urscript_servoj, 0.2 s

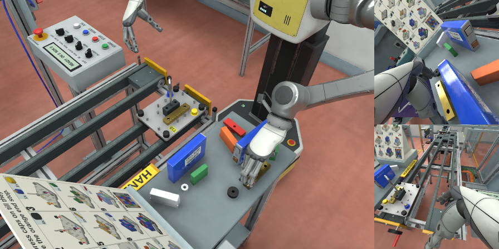R joints 44 65 -22 105 -96 82 -127, 564 -228 173, -25 46 -85, 96 -1 -29, 104, tips 9 -10 133, 25 112 135, 7 113 135, -11 113 131. L joints 94 80 -124 128 32 -55 96, 593 357 51, -1 18 -98, -100 -8 0, 104, tips 8 15 130, 25 -114 134, 6 -118 132, -12 -119 129. Torso joints 700. Base. Camera 1049 573 815, -41 -48 -78, -77 64 0
servoj([0.7661, 1.1345, -0.3804, 1.8269, -1.6837, 1.4390, -2.2201]) # right
rq_move(0) # right
set_thumb([0.009, -0.010, 0.133]) # right
set_index([0.025, 0.112, 0.135]) # right
set_middle([0.007, 0.113, 0.135]) # right
set_ring([-0.011, 0.113, 0.131]) # right
servoj([1.6469, 1.3937, -2.1556, 2.2265, 0.5611, -0.9573, 1.6715]) # left
rq_move(0) # left
set_thumb([0.008, 0.015, 0.130]) # left
set_index([0.025, -0.114, 0.134]) # left
set_middle([0.006, -0.118, 0.132]) # left
set_ring([-0.012, -0.119, 0.129]) # left
set_torso([0.700])
set_base([0.000, 0.000, 0.0000])

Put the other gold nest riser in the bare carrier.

servoj([1.6340, 1.3809, -2.1739, 2.2164, 0.5184, -0.9472, 1.7087]) # left
set_index([0.025, -0.118, 0.132]) # left
set_base([0.000, 0.000, 0.0001])
